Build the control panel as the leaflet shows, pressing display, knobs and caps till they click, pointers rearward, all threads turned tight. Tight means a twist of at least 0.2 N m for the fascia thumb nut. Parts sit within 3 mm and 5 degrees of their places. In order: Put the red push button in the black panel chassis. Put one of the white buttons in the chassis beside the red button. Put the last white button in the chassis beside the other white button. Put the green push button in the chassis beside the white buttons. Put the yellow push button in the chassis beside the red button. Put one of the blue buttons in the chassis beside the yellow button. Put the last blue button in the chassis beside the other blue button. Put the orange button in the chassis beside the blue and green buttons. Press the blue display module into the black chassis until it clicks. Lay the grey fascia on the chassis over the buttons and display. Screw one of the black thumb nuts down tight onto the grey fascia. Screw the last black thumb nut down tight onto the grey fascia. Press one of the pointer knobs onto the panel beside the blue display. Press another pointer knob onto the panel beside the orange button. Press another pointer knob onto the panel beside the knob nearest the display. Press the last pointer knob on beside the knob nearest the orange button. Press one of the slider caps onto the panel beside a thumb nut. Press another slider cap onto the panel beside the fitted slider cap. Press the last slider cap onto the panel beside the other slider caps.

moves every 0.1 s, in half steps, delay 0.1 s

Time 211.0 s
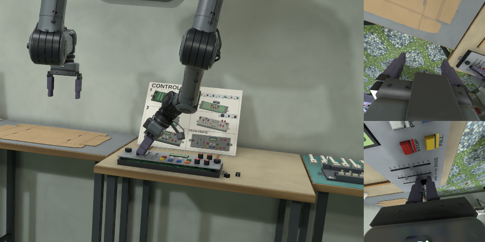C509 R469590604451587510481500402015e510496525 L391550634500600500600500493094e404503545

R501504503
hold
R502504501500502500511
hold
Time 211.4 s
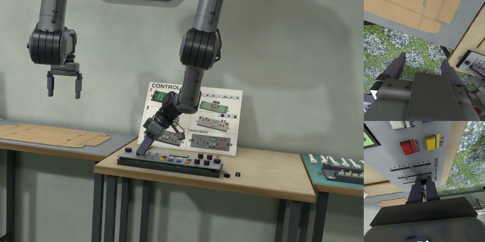C509 R469590604451586510481500402015e510496526 L391550634500600500600500493094e404503545

hold
hold
hold
hold
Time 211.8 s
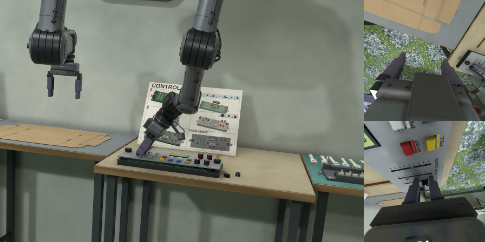C509 R469591604451586510481500402026e510496526 L391550634500600500600500493094e404503545

hold
hold
R500482500
R500464500
R500472500e524498492
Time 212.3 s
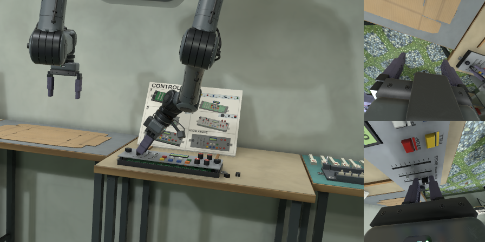C509 R470588604451587510480500402026e510496525 L391550634500600500600500493094e404503545

Re563512504
R502500501e583516513
Re586516519
Re584514525
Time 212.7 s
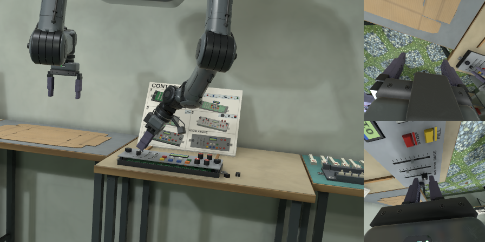C509 R469585604451587510480500402026e521497525 L391550634500600500600500493094e404503545

Re583510531
Re580508539
Re575506543
Re571504548
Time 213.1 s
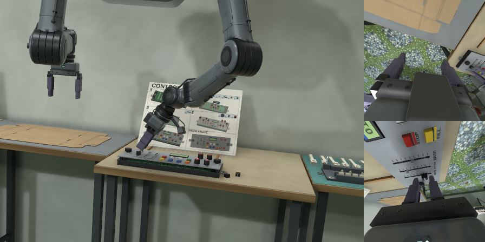C509 R469586604451587510480500402026e540500532 L391550634500600500600500493094e404503545

Re566502552
Re562500554
Re557498558
Re552494559
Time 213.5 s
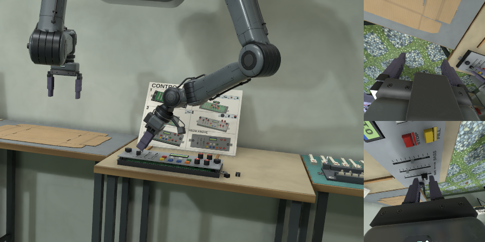C509 R469586604451587510480500402026e555500543 L391550634500600500600500493094e404503545

Re545494562
Re542492562
Re537492563
R515492496e539484546
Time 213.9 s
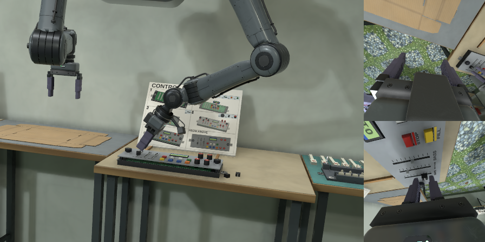C509 R469586604451587510480500402026e565499557 L391550634500600500600500493094e404503545

R540482491e546472514
R569478486
R594482482
R610488480500500500500
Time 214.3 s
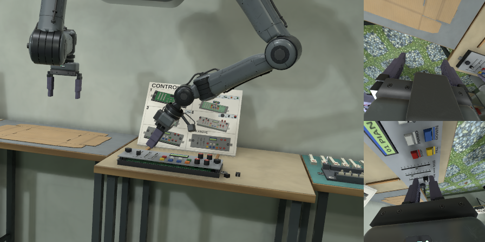C509 R480582602451587510480500402026e576493562 L391550634500600500600500493094e404503545

R615492479500504500500
R615494479501514503500
R615496479501526506500
R614500478503536507500
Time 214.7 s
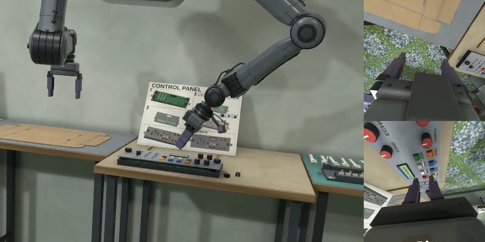C509 R506580598451586514473500404026e591476558 L391550634500600500600500493094e404503545

R613502479503548507500
R610504480504558508500
R605508479507564507500
R599510482510570507500
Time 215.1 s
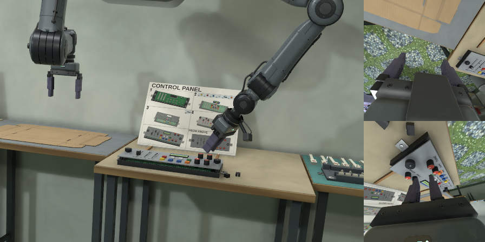C509 R531580593455583534438499421026e599460553 L391550634500600500600500493094e404503545

R592512482512576508500
R581516484513580506500e469526445
R568520485514584505500e452544439
R546526490513580502500
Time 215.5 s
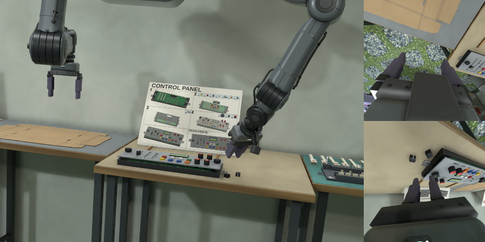C509 R551583590479577561405500468026e596460543 L391550634500600500600500493094e404503545

R522530493512570501500
R507534497508554498500
R500536500506536499500
R497528501503520499500
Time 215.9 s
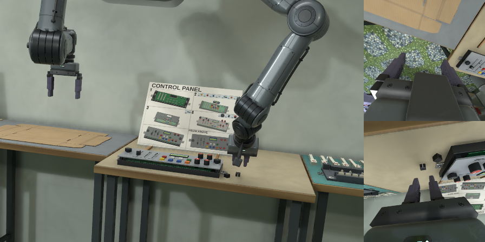C509 R556589589509571570401500514026e582472530 L391550634500600500600500493094e404503545

hold
hold
R500502500500502500500
hold
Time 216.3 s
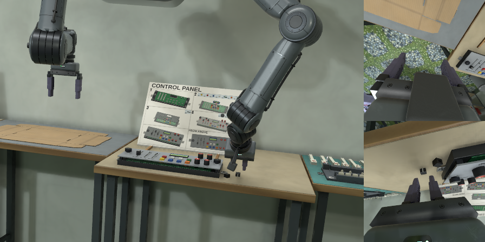C509 R556592589514571570402500519026e577476528 L391550634500600500600500493094e404503545

hold
hold
R500514500498498499500
R498528499498496499500
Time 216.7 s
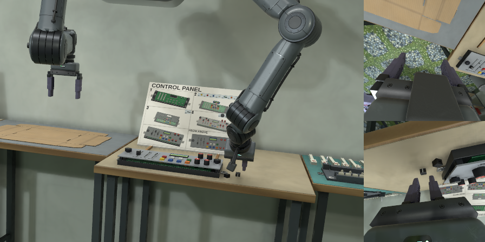C509 R556592589514571569402500520026e576476528 L391550634500600500600500493094e404503545

R498528499
R500520500
R500510500
hold
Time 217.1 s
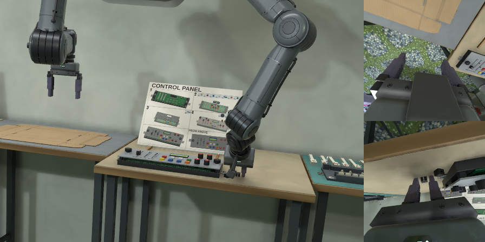C509 R556598589513571569402500519026e573480528 L391550634500600500600500493094e404503545

R500500500
R500500500500500500474
hold
hold
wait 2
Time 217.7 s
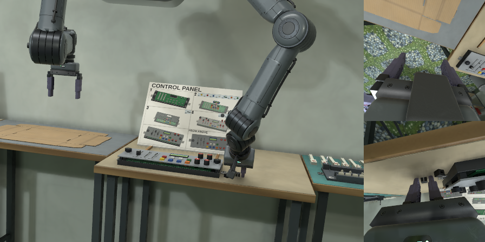C509 R556598589513571569402500519023e573480528 L391550634500600500600500493094e404503545

hold
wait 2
R500486500
R500472500500496500500
R503466499494480501500
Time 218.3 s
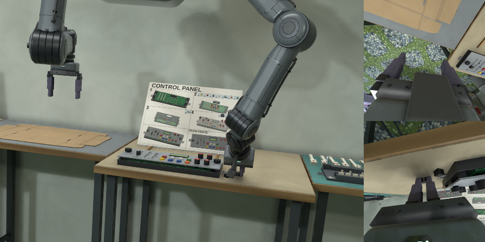C509 R555597589513571569402500519015e574479528 L391550634500600500600500493094e404503545

R502464501487462501500
R503468502481442499500
R499476502475426498500
R497480501473418494500
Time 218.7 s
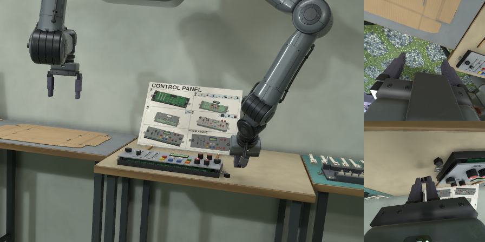C509 R556589589495577564400501491015e588468535 L391550634500600500600500493094e404503545

R496482502472416491500
R493486500474414485500
R490488501476414482500
R486490503480416479500
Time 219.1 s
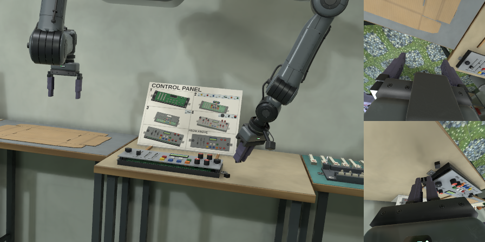C509 R555585589470589535425501434015e602453553 L391550634500600500600500493094e404503545

R484490506485414476500
R481490507489414473500
R480492508495414472500
R477494509500416471500
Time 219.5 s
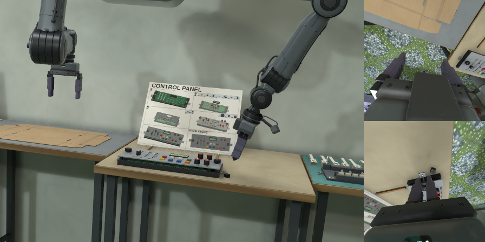C509 R551583590475597505481500402015e604453561 L391550634500600500600500493094e404503545

R474494509503416471500
R472494510508416474500
R471494512512416475500
R470494509517418478500
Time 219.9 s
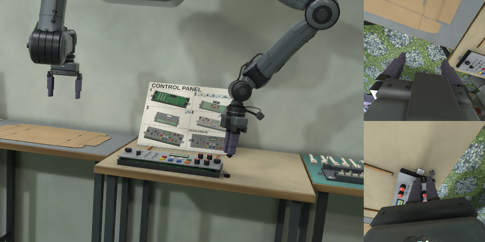C509 R546581591496600498545500411015e601461563 L391550634500600500600500493094e404503545

R468496508519420482500e495514511
R469496510522422486500e498508528
R471496512524426490500e498510532
R472496510524426492500e494514523
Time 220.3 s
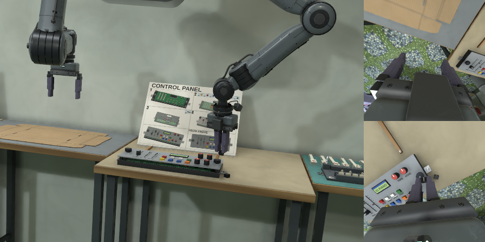C509 R539581593507599514589500454015e599465566 L391550634500600500600500493094e404503545

R469496510528422495500
R465496513529418500500
R459496514530418506500
R457498517529416510500
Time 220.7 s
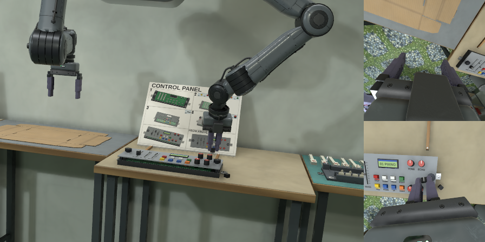C509 R533580595499595532600500503015e598468569 L391550634500600500600500493094e404503545

R450498517527416513500
R447498518525416517500e508486532
R440498517520416521500e504488544
R429498522515418524500
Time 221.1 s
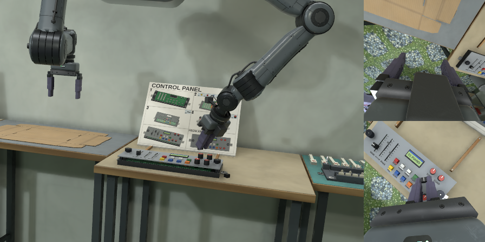C509 R521579599463584540573499568015e599466573 L391550634500600500600500493094e404503545

R416500525510420524500
R403504529507438519500
R390506534502466511500
R388510533499488504500
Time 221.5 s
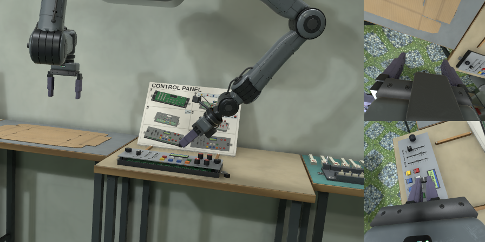C509 R503579605433572518525499597014e596469584 L391550634500600500600500493094e404503545

R401514529
R424518523
R450520517500500500500
R473516508
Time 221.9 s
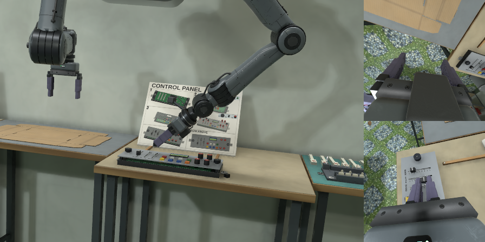C509 R481583611431571514520500598014e584481593 L391550634500600500600500493094e404503545

R489508502
hold
hold
R500504500
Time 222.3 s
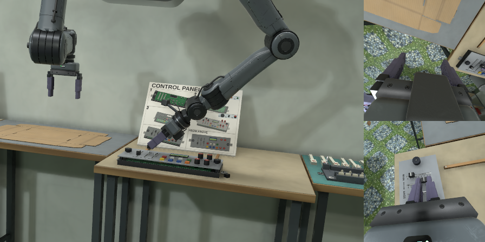C509 R477585612431571514520500598014e581484594 L391550634500600500600500493094e404503545

R500510500
R500512500
R500514500
R500512500
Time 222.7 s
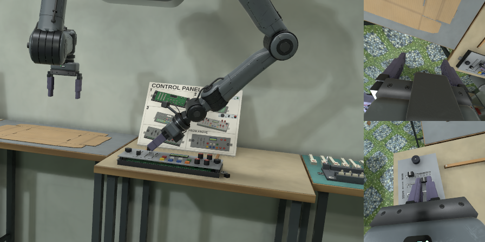C509 R477587612431571514520500598014e580485594 L391550634500600500600500493094e404503545

R498508499
hold
hold
hold
R500506500
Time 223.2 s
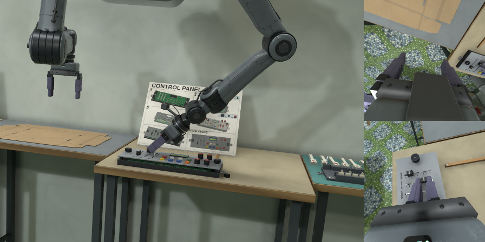C509 R477589612431571514520500598014e579486594 L391550634500600500600500493094e404503545

R500512500
R500512500
R500516500
hold
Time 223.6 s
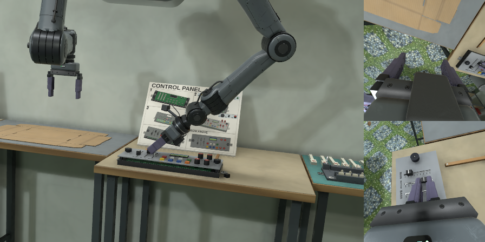C509 R477590612430570514520500598014e579487594 L391550634500600500600500493094e404503545

hold
R500506500
R500498500
hold
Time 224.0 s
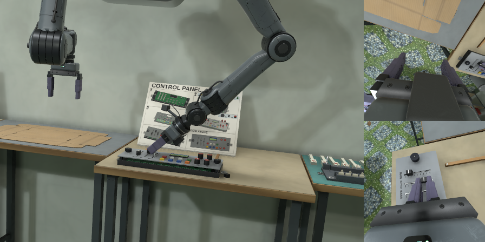C509 R477590612430570514520500598014e579487594 L391550634500600500600500493094e404503545

R500496500
hold
hold
R500500500
R500504500
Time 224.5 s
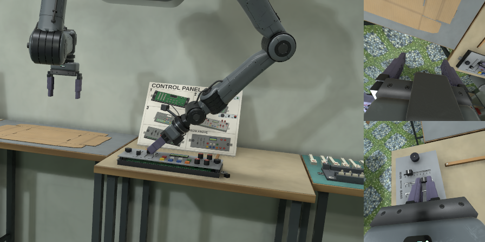C509 R477589612431571514520500598014e579487594 L391550634500600500600500493094e404503545

hold
R500504500500500500511
hold
hold
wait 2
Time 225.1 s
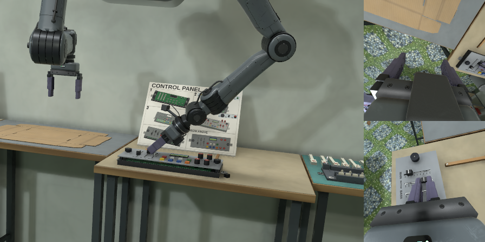C509 R477590612430570514520500598014e579487594 L391550634500600500600500493094e404503545

hold
hold
hold
R500480500
R504460498498500499496
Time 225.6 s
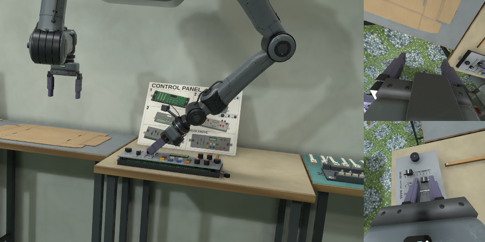C509 R477590612431571514520500598025e579487594 L391550634500600500600500493094e404503545

R526458491
R549466480e544460489
R577476468
R596484461500502500500
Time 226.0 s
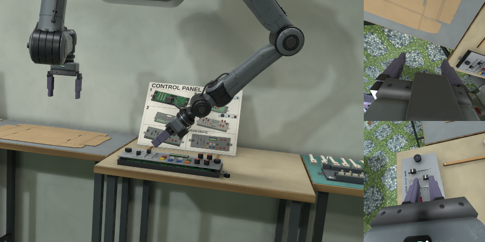C509 R483582610431571514520500598025e586480592 L391550634500600500600500493094e404503545

R607490456499510494500
R608494454496524485500
R601498457490542472500
R592500460484556463500
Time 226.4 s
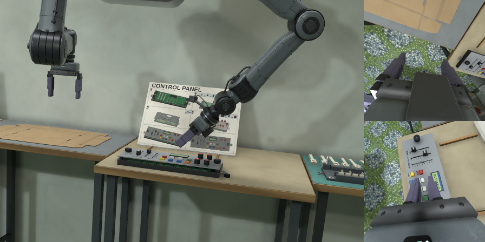C509 R506579601437575519529500596021e597467582 L391550634500600500600500493094e404503545

R580502467476564460500
R572504471471568461500
R564506476466570465500
R556508478461570469500
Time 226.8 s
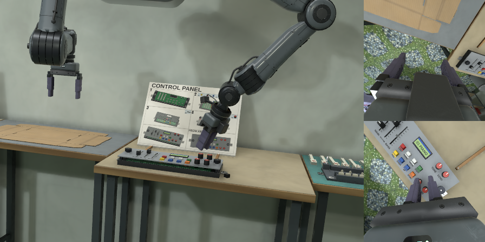C509 R525579593473593525569501572021e601462574 L391550634500600500600500493094e404503545

R546508482461564476500
R541506486463558483500
R539508488460558488500e491512535
R539510488455560491500e486518542
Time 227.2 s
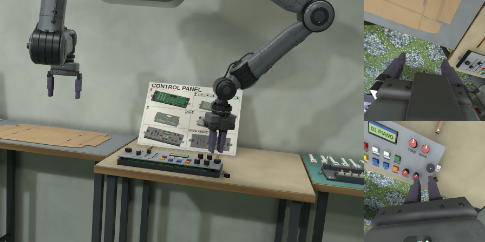C509 R535580588498600504595501531021e600462577 L391550634500600500600500493094e404503545

R536510490453564495500
R532512488451568501500
R528514487448568509500
R520516492450570517500
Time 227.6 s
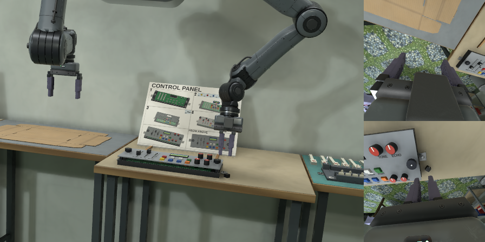C509 R543583585494596471598501482021e598465583 L391550634500600500600500493094e404503545

R511518498455566520500
R506522499464558521500
R499526502474548521500
R500528500483534515500
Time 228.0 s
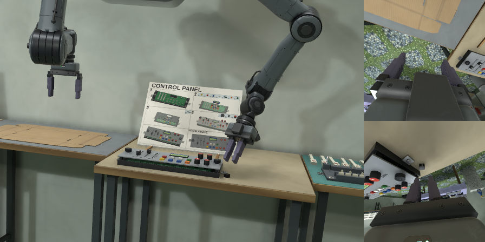C509 R547586584465581452581500441021e596469585 L391550634500600500600500493094e404503545

R499524502491520510500
R499514502
hold
hold
